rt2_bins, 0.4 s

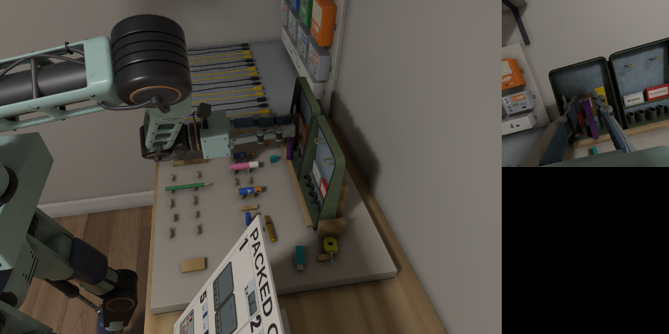R 599 159 134, 100 -1 2, -1 -100 0, 31. Base. Camera 449 -481 618, 8 73 -68, 99 -15 -4

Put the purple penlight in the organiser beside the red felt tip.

0 128 128 121 128 128 128 198 128 128 128
